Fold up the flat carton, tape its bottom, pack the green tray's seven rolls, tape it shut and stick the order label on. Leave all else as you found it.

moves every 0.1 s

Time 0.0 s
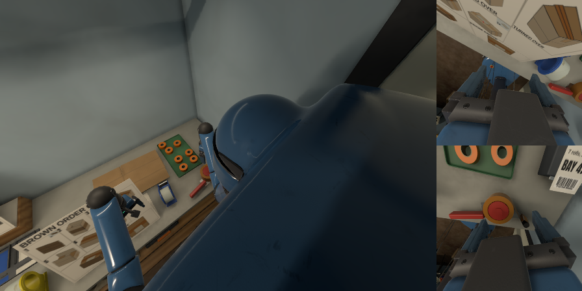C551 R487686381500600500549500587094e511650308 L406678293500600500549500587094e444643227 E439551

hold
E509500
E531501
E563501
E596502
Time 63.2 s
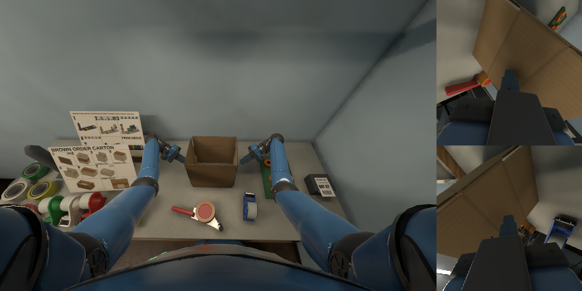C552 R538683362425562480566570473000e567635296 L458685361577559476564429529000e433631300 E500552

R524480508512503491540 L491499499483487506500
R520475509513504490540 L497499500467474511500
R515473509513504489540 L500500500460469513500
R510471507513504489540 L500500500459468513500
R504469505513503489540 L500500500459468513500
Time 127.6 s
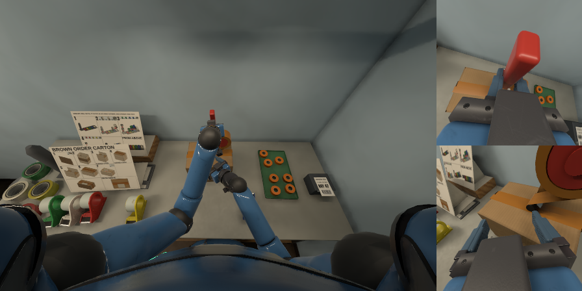C552 R491666351442542570576497565092e559653239 L496624377505557582599484505026e466645278 E500552

R537490509498487492500 L448508501499499489500
R537491514498485494500 L448510500499500490500
R536495517497483496500 L448509499500500490500
R538501520497482497500 L448509498499500491500
R540505522496482498500 L448508498499499492500
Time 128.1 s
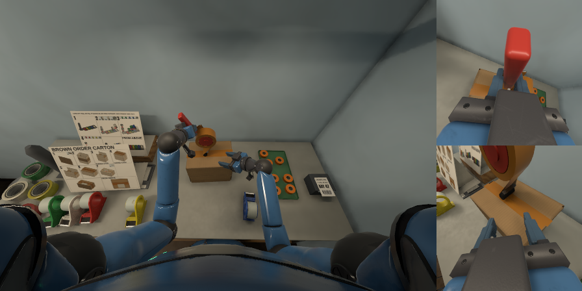C552 R512663357429551549554494584060e557653251 L468626375518554582593463504026e452649269 E500552

R540510524496483498500 L449508499499499492500
R538515525496483498500 L449508499500499492500
R533520524496483498500 L450509498500499491500
R526524524497483497500 L451510498500500490500
R516528521498484496500 L453510499500500490500
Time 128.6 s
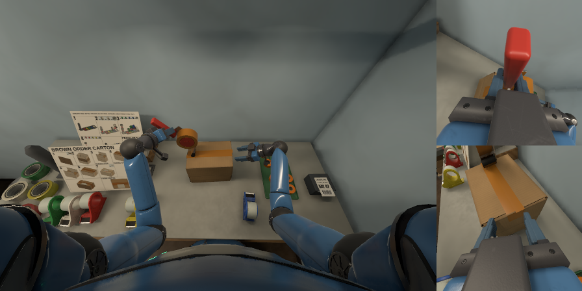C552 R530673370419556520523499597060e563645280 L442630374529549582583444504026e442650265 E500552

R506529516498484495500 L455511500500500489500
R495528510499486495500 L458513501500501487500
R487524505499489496500 L462516501500502485500
R484516501499494497500 L467519501501501484500
R484508500500497498500 L472521500501501482500
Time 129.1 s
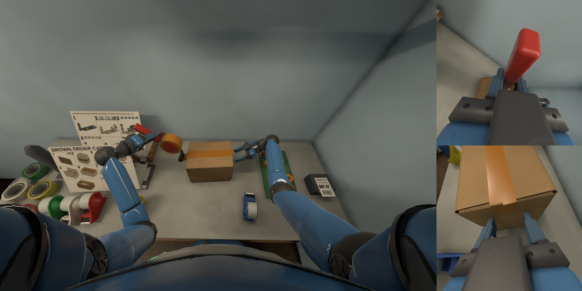C552 R528686375421561500500501600060e564635297 L420639374543539581565424502026e435649265 E500552

R491503498 L476525498501500482500
L480528498500499482500
R501500499 L485529499500500482500
L489527500500500482500
L494525500500499484500
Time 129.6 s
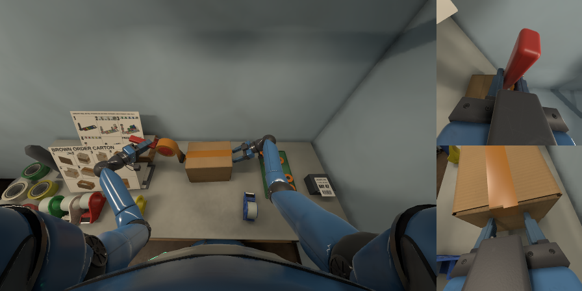C552 R525687375421562499499500600060e563635297 L410654374554522581536407501026e430648266 E500552

L498521499500499486500
L501515498500500489500
L503511498500500492500
L504511499500500495500
L503514499
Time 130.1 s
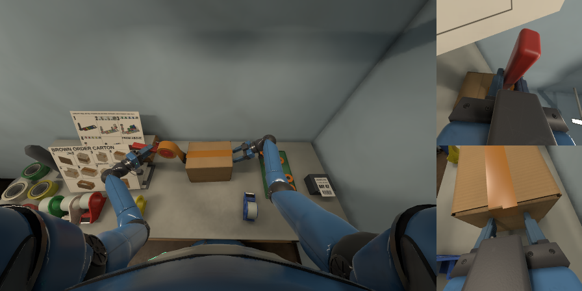C552 R526687375421562499499500600060e563635297 L410664374556512582520402501026e429648266 E500552

L503514500
L503514500
L503514500
L503513499
L503507499
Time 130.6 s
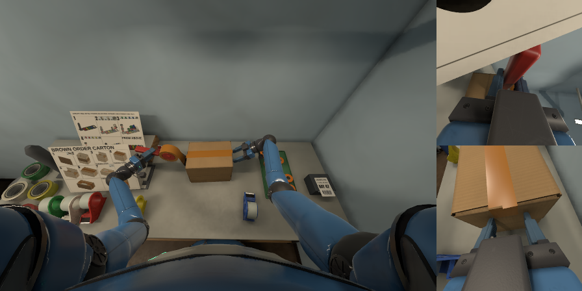C552 R526687375422562499499500600060e563635297 L410672374556512582520402501026e428647267 E500552

hold
L503499499
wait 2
L505494499499499501500
L507489498498497504500
L509485498498496505500
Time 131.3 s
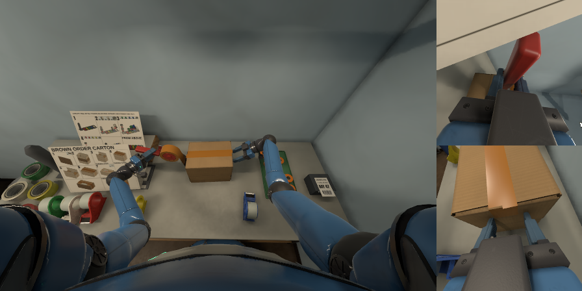C552 R526687375421562499499500600060e563635297 L411671374553516583525403503026e431648265 E500552

L510482498499496506500
L512477499500497508500
L515472499500498510500
L519471499500500513500
L522472500501500514500
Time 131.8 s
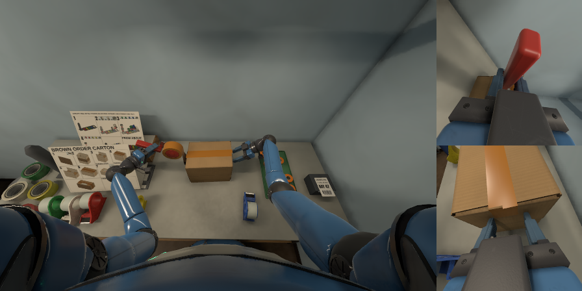C552 R526687375421562499499500600060e563635297 L417659374543530585547412507026e438651259 E500552

L523474500501500514500
L524477499500501514500
L525480499500501514500
L524483500501501514500
L521488500501501511500
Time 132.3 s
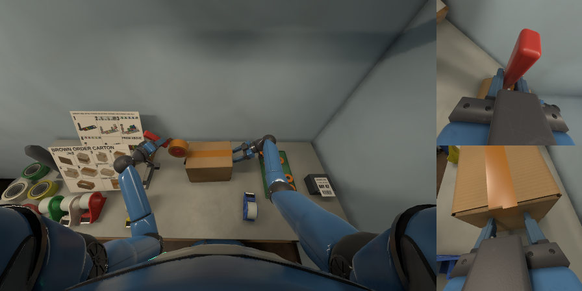C552 R526687375421562499499500600060e563635297 L430648374531542585573432507026e443652256 E500552

L518493499500501508500
L512498499500501503500
L507502500
hold
hold
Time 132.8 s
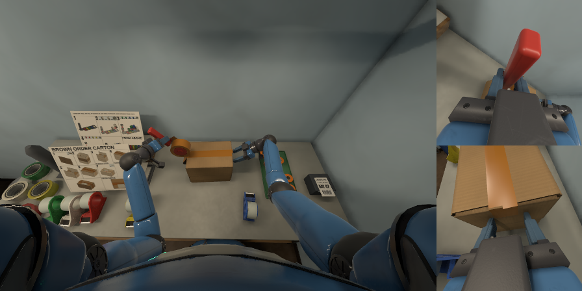C552 R526687375422562499499500600060e563635298 L434645374526545586580440507026e444652256 E500552

L490503500
L476502500499501495500
R498500500 L466498500500500496500
L466497499501499497500
L479497499
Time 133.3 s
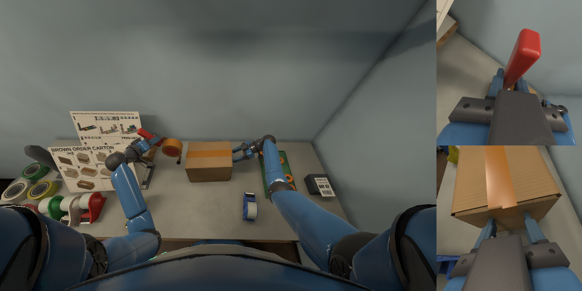C552 R525687375421562499499500600060e563635297 L420646374529544585577436507026e440651259 E500552

hold
L501498499500500499500
hold
hold
hold
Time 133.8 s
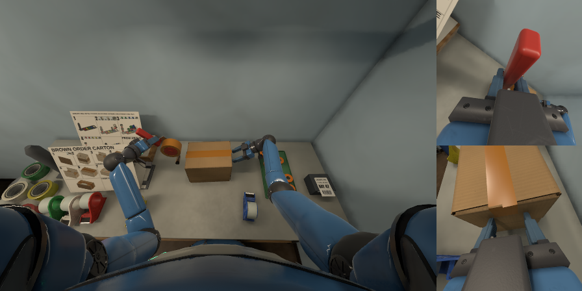C552 R525687375421562499499500600060e563635297 L420646374529544585577436507026e439651260 E500552

L499498499
R504491498500503501534
R512475496501507502500
R513466494501511503500
R504463495502514503500
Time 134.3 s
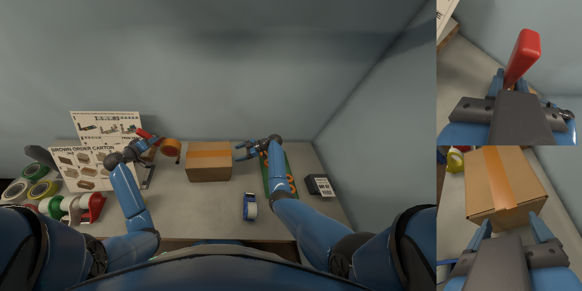C552 R529678374420560508509500600081e564640290 L420646374529544585577436507026e440651260 E500552

R491466497502516503500
R478469498502517504500
R467473499502517504500
R458477500503517504500
R454480500503516505500 L502487501501501500500
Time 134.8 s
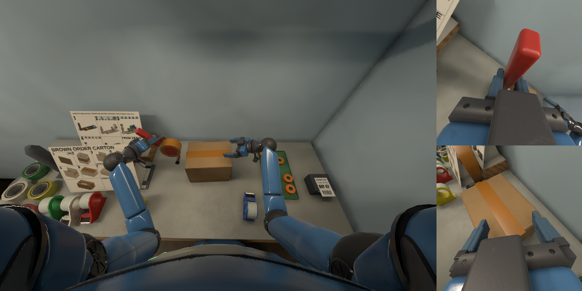C552 R513662373425554538543497590094e558647274 L420645374529544585577436507026e440651260 E500552

R453483499503516505500 L506466502501503502500
R454488498504517505500 L515454504502506504500
R456492498504517506500 L526455506503508507500
R460498498503517506500 L536461507503509508500
R465506499502516506500 L543468507502509507500
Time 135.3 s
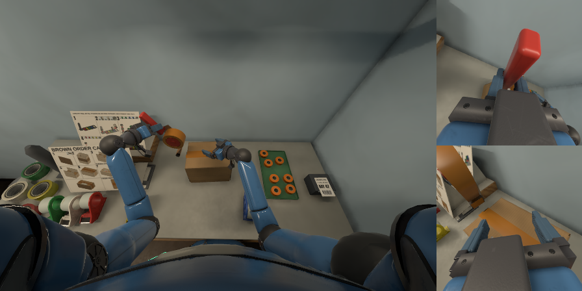C552 R489657373436544563569498572094e551651263 L433624377534545582584447494026e437648271 E500552

R471513499502514505500 L548474507501507506500
R478520498502512504500 L551479508500505504500
R485522498502508503500 L552483508500503503500
R493522499501504501500 L552487506500500502500
R499519499 L552488505500498503500
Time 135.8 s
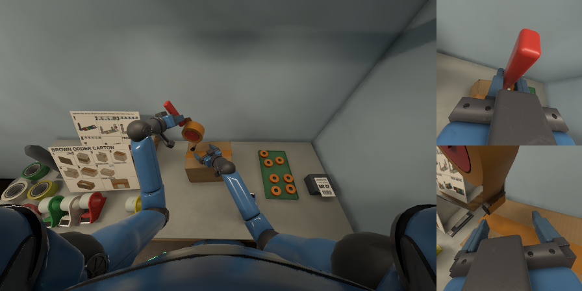C552 R480668372445539573580500560094e549651258 L460615382534548581589455490026e444645280 E500552

R500516499 L552490504501497503500
R500515499 L552491503501495503500
R500514499 L552492503501495504500
R500511499 L552494503501495505500
R501512498 L551498503500495505500
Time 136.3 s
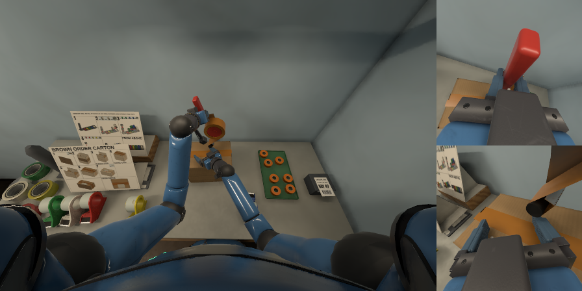C552 R480673373444537574580500560094e549651259 L489611385521550584593464498026e460643285 E500552

R501512499498500499500 L551501504500495505500
L551504506499495507500
L551507505499496508500
L551509503499497509500
L550511500499499511500
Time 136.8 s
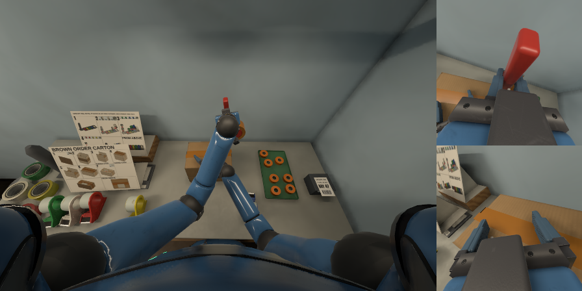C552 R480673373444536575580500560094e549651259 L514615386506552585597478506026e477637287 E500552

L549513496499500512500
L548516493500501512500
L546520491500502513500
L541526490500503513500
L535532489501503512500
